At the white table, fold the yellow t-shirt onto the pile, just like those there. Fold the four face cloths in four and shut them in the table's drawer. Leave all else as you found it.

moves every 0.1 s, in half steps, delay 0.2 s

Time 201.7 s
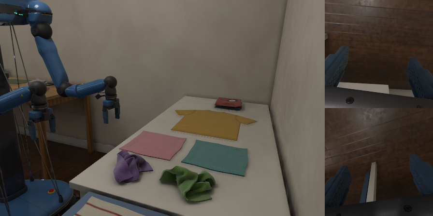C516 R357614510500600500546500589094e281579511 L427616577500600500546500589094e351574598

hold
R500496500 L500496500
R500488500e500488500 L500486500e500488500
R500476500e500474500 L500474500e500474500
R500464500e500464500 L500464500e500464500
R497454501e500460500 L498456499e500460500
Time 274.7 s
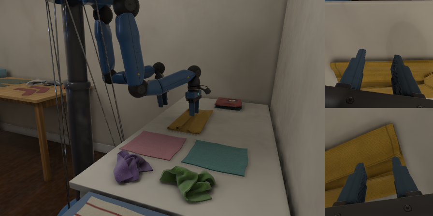C516 R548598555505600499451502413042e474553523 L507597592514599496548497587042e422554610

R503544488498492499500 L528544425498490499500
R501544489498492499500 L526546424498492499500
R502544490500492500500 L526544424497492501500
R503546488500492500500 L526544424497492501500
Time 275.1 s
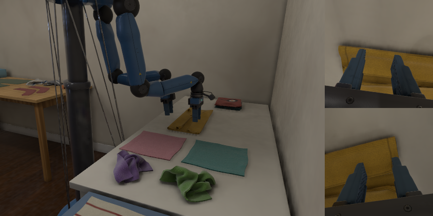C516 R550607553504600498460500408042e474553522 L514607575514599495540499592042e431552605

R502536492500494500500 L521536441498494499500
L510516474
R500500500
hold
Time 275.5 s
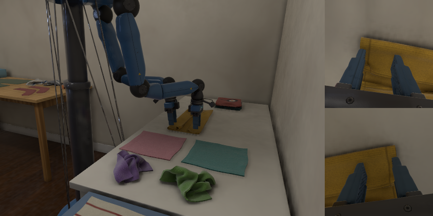C516 R551614551504600498464500407042e474553522 L518614563514599495536500593042e438549600

L497500501
R500500500
hold
R501500498 L501500498
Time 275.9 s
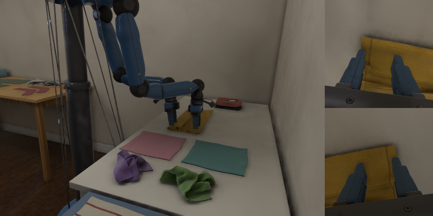C516 R551614551504600498464500407042e474553522 L518614563514599495536500593042e438550600

R499500497 L501500498
hold
hold
hold
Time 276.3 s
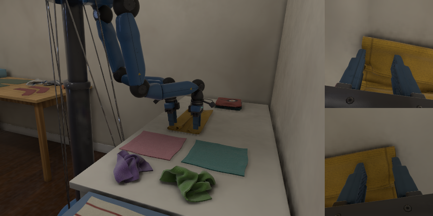C516 R551614551504600498464500407042e474553522 L518614563514599495536500593042e438549600

R502510501 L501510498
R503528499 L503528497
R501534498 L505532498
R500520500 L504520500
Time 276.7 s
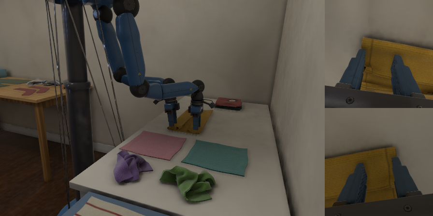C516 R551617551504600498464500407042e474553522 L519617563514599495536500593042e439549600

R500508500 L502508501
R500506500 L500504500
R500508500
R500508500 L500506500
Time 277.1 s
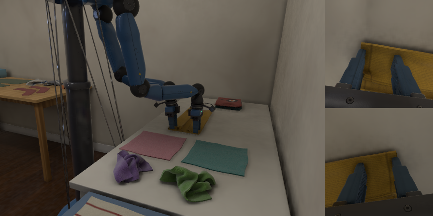C516 R551620550505600498464500407042e475553522 L519619563514599494536500593042e440549599

R500508500
hold
R500508500500498500492 L500508500500500500492
hold
L499506502
hold
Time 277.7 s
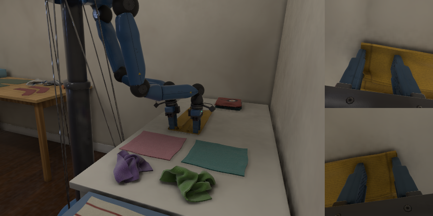C516 R551620550505600498464500407042e475553522 L519619563514599494536500593035e440549599

hold
hold
R500508500500500500492 L499508502502500501492
hold
hold
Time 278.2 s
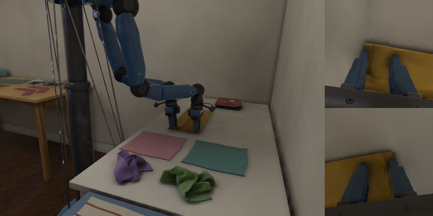C516 R551620550505600498464500407029e475553522 L519619563514599494536500593029e440549599

L499506502
R500508500500502500490 L499506502500500500490
R500508500500502500490 L499508502500500500490
hold
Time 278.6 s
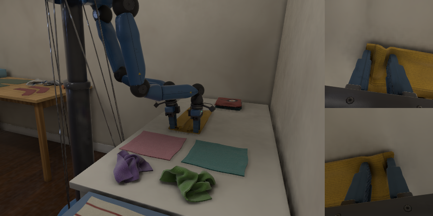C516 R551620551505600498464500407019e475553522 L519619563514599495536500593018e440549599

hold
R501508498500500500492 L499508502500500500493
hold
R500510500
hold
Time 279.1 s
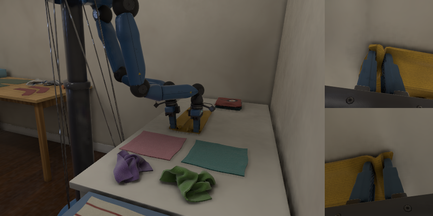C516 R551620551505600498464500407019e475553522 L519619563515599494536500593013e439549599

hold
hold
R499508497500500500494 L499508502501500503494
R499508497500500500494 L499508502501500503494
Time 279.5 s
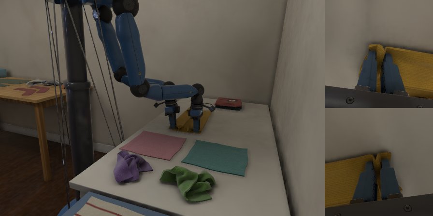C516 R551620551505600498464500407013e475553522 L519619563515599494536500593013e439549599

L499508502500500500494
L497506501500500500500
hold
L498508499
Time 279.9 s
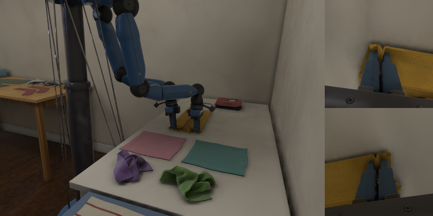C516 R551620551505600498464500407008e475553522 L519619563514599494536500593008e440549599

hold
hold
hold
R499510497
hold
hold
R499508497
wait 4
R499510497
hold
R499508497499500502500
hold
hold
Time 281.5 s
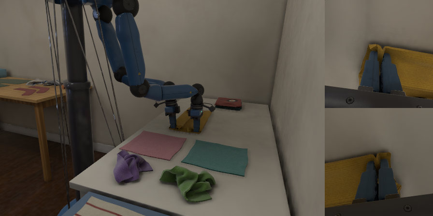C516 R551620551505600498464500407008e475553522 L519619563514599494536500593008e440549599

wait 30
R500492500 L499492502
R502474501500498500500 L500476504
R503464503 L501466507
R503462508 L500462509
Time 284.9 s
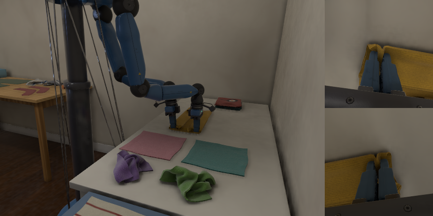C516 R551619551505600498464500407008e475553522 L519619563514599495536500593007e439549599

R504462511 L502462510
R504462511 L504462511
R506460516 L506462516
R507460519 L507462519
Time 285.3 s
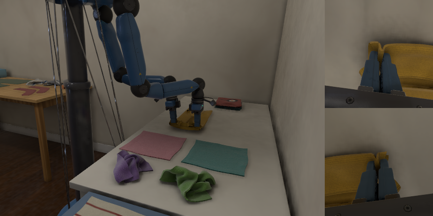C516 R552610552505600498465500407008e476553523 L520610565514599494536500593007e439549601

R508460521 L509460519
R508458521 L508460521
R511462525 L510462527
R511466529 L511464529
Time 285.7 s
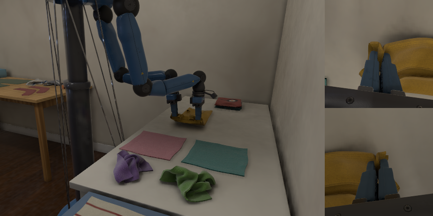C516 R554601557505600498465500406008e479552525 L522601569514599494536500593007e439549602

R512466532 L513466530
R511468529 L512470527
R507482519 L507482519
R502494505 L501494507502500501500
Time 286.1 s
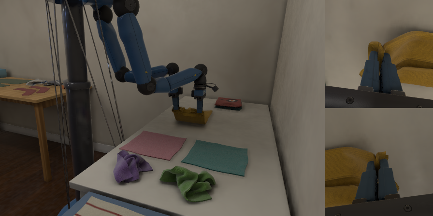C516 R556593563505600498465500407008e484550529 L524593576514599494536500593007e441549603

hold
L499500497
hold
hold
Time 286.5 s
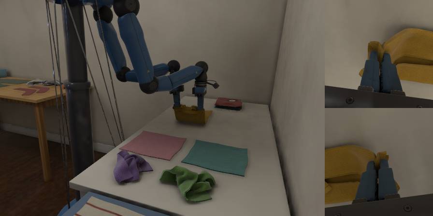C516 R557591565505600498465500406008e485550529 L524591577514599495536500593007e442549603

hold
hold
B504503500
B509508500
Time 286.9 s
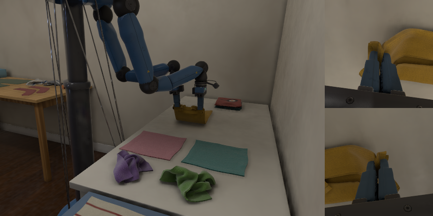C516 R557591565505600498465500406008e485550529 L525591577514599495536500593007e442549603

B514512500
B518516500
B523520500
B526523500
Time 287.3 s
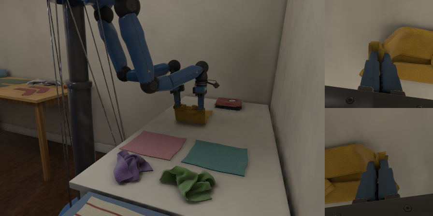C516 R558591569505600498465500407008e487550536 L526591582514599495536499593007e444549610

B529525500
R500500500 B531527501
B534529501
B535530500
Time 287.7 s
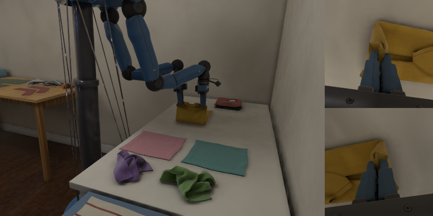C516 R565591585505600498465500406008e494550552 L533591597514599495536500593007e451549626

B536531500
B536531500
B536531501
B535530501
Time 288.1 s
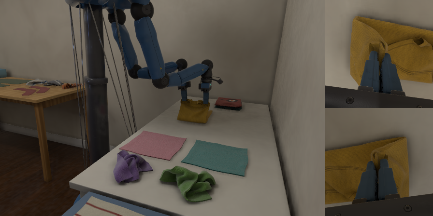C516 R572591602505600498465500406008e500550567 L540591614514599495536500593007e457549640

B533529500
B531527500
B528524500
B525521500
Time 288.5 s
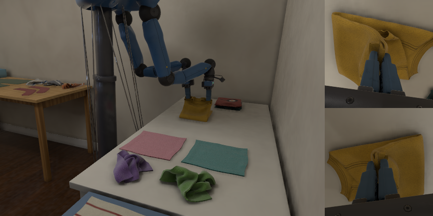C516 R580592624505600498465500406008e509550590 L548592636514599495536500593007e466549664

B522519500
B518516501
B513512500
B508507500
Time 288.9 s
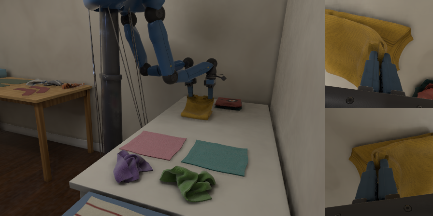C516 R586592637505600498465500406008e514550602 L554592649514599495536500593007e471549676

B504503500
hold
hold
hold
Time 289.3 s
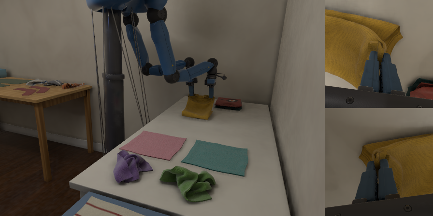C516 R587591641505600498465500406008e516550605 L555592654514599495536500593007e472549679

hold
hold
hold
hold
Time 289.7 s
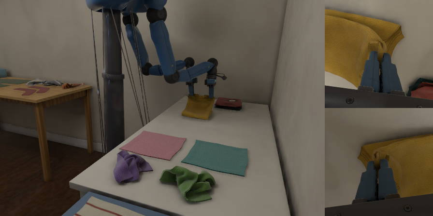C516 R587591640505600498465500406008e516550605 L555591653514599495536500593007e472549679

hold
hold
hold
R498512508489500504500 L498512508489500504500
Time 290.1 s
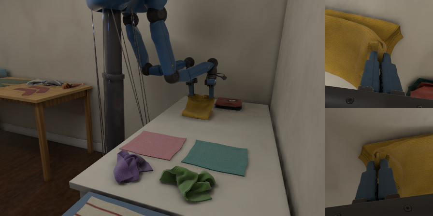C516 R587591641505600498465500406008e516550605 L555591653514599495536500593007e472549679

R495526515479502508500 L498526514479500508500
R496532518476502509500 L498532519474500508500
R498532519476500509500 L499530517474500508500
R500532515475500511500 L502532514473500510500
